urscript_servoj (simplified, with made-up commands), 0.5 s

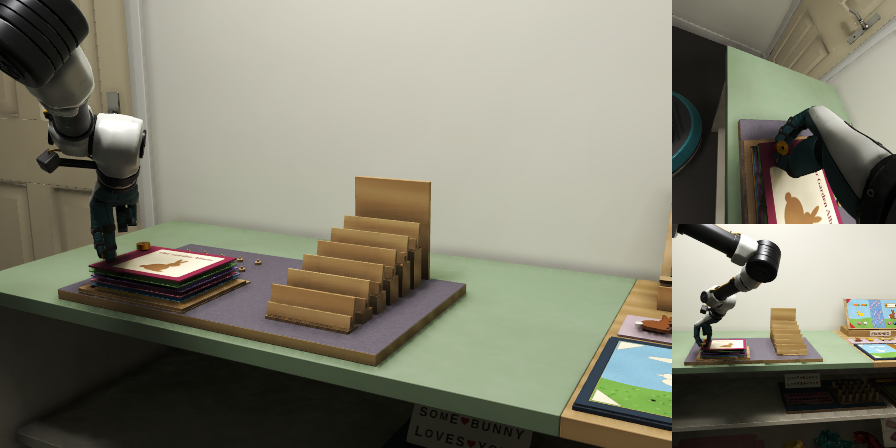R joints -39 65 118 62 -30 -18, 292 -357 82, 0 0 -100, 79 62 0, 16, tips 14 32 124, 24 62 125, 7 65 126, -10 42 58, -21 41 53. Torso joints 432. Base. Camera -794 -989 400, 95 21 -23, 21 -98 -1
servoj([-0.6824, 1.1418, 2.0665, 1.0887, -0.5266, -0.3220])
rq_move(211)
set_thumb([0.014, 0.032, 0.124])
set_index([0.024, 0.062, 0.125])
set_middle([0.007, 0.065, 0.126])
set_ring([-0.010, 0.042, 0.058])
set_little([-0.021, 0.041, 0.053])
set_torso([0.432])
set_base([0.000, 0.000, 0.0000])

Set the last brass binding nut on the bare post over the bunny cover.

servoj([-0.6578, 0.7358, 2.1374, 0.2251, -0.7881, 0.5771])
rq_move(252)
set_thumb([0.015, 0.036, 0.123])
set_index([0.023, 0.057, 0.124])
set_middle([0.006, 0.060, 0.124])
set_ring([-0.010, 0.043, 0.057])
set_little([-0.021, 0.041, 0.052])
set_base([0.000, 0.000, -0.0005])
